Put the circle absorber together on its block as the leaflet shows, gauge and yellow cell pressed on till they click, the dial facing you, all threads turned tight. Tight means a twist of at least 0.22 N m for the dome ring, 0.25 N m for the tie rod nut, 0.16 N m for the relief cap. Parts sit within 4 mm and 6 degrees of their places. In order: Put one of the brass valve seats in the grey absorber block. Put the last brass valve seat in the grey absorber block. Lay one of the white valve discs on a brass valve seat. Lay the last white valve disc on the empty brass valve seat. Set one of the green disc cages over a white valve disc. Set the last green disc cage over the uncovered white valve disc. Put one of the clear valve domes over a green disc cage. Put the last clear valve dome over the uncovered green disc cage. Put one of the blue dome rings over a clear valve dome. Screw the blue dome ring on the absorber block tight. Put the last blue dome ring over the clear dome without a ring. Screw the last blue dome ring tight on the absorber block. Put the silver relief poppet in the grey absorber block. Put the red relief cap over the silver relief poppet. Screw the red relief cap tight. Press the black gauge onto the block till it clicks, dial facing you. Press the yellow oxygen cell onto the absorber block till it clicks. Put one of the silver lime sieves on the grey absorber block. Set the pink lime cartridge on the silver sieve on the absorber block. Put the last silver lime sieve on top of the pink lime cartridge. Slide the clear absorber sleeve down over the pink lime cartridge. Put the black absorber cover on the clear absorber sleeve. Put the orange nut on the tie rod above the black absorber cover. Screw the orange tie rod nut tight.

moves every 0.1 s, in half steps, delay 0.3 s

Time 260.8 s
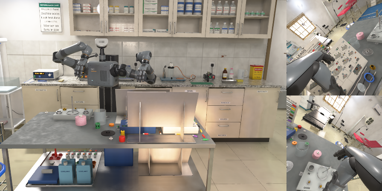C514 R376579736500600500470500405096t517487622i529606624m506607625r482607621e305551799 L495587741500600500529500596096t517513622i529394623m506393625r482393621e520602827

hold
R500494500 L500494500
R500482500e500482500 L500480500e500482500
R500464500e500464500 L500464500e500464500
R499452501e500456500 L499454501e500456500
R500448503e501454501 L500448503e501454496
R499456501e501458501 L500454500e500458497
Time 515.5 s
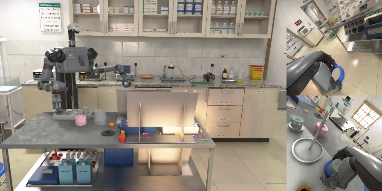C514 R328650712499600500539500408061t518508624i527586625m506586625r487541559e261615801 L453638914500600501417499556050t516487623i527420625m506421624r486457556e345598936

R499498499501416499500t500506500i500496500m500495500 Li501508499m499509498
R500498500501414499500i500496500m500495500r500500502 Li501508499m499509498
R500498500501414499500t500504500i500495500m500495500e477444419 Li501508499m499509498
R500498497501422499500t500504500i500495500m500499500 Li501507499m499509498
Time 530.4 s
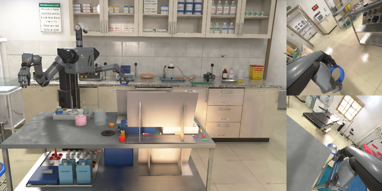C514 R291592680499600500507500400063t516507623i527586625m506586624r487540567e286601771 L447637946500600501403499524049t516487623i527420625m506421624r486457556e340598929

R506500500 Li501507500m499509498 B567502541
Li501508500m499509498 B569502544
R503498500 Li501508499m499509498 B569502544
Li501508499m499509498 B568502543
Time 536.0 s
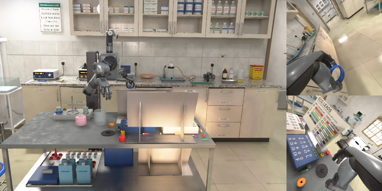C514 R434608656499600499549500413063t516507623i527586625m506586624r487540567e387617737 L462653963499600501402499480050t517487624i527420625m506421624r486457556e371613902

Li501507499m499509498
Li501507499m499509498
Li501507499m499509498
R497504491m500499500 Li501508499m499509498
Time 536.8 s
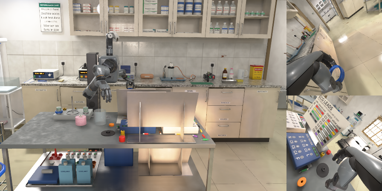C514 R434610654499600499549500413063t516507623i527586625m506586624r487540567e387618735 L462655963499600501402499480050t517487624i527420625m506421624r486457556e371615902

R486528402i500499500m500499500 Li501507499m499509498
R497528400 Li501507499m499509498
R511528403497502500500i500499500 Lt500483498i501507499m499509498
R522530406i500499500m500499500 Li501508499m499509498
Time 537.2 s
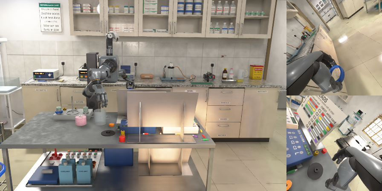C514 R428616636499600500549501413061t516508623i527585625m506586624r487540567e389613726 L462655963499600501402499480049t517487624i527421625m506421624r486457556e371615902

R538534413497502500500t500501500i500499500 Li501508500m499509498
R552538421t500502500 Lt501483498i501507500m499509498
R566544436t501506500i500497500m500498500r500500499 Lt502483498i501507499m499509498
R574548453497502500500t500501500i500499500m500500501r500500501 Li501508499m499509498
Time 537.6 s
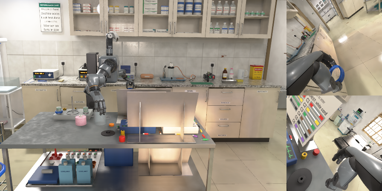C514 R431623615499600501548501412059t516509623i527584625m506585624r487540567e398605714 L462655963499600501402499480049t516487623i527421625m506421624r486457556e371615902

R581556471i500499500m500499500r500500501 Li501507499m499509498
R582560487t500499500i500499500m500498500 Li501507499m499509498
R581564502m500498500 Li501507499m499509498
R573562512r500500499 Li501507499m499509498
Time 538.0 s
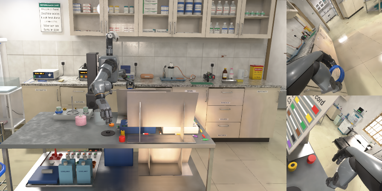C514 R446633602499600501547501412055t517512623i527583625m506584625r487540567e412601707 L462655963499600501402499480049t516487623i527421625m506421624r486457556e371615902

R558550516 Li501507500m499509498
R539534515 Li501507500m499509498
R518518507 Li501508500m499509498
Li501508499m499509498
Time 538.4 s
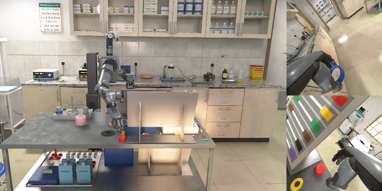C514 R462646603499600500547500412054t517511623i527582625m506582625r487540567e421605708 L462655963499600501402499480050t516487623i527420624m506421624r486457556e371615902

R499500501 L500500500i501508499m499509498
Li501508499m499509498
Li501507499m499509498
R500506500 Li501507499m499509498
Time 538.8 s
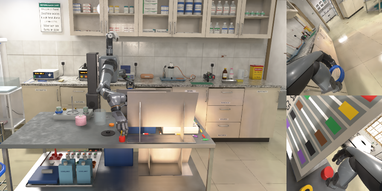C514 R466650604499600499547500412054t517511623i527582625m506582625r487540566e422606708 L462655963499600501402499480049t516487623i527421625m506421624r486457556e371615902

R499522501 Li501507499m499509498
R497536503503500500500 Li501507499m499509498
R499540501 Li501507499m499509498
R501532499 Li501507500m499509498
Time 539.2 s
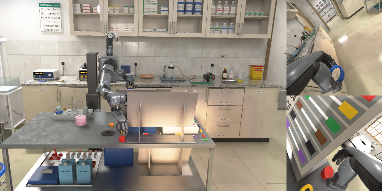C514 R466651604499600499547500412054t517511623i527582625m506582625r487540566e422606709 L462655963499600501402499480049t516487623i527420625m506421624r486457556e371615902

R500518500 Li501507500m499509498
Li501508500m499509498
Li501508499m499509498
R500500500t500504500i500496500m500496500 Li501508499m499509498
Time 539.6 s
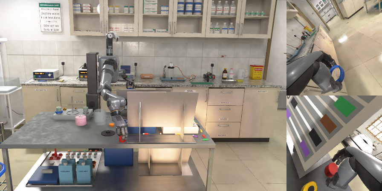C514 R466659604499600501547501412054t517511623i527582625m506582625r487540566e424607709 L462655963499600501402499480050t516487623i527420625m506421624r486457556e371615902

Rt500505500i500495500m500495500 Li501508499m499509498
Rt500505500i500495500m500495500 Li501507499m499509498
Rt500504500i500495500m500495500 Li501507499m499509498
Rt500504500i500495500m500495500 Lt502483498i501507499m499509498
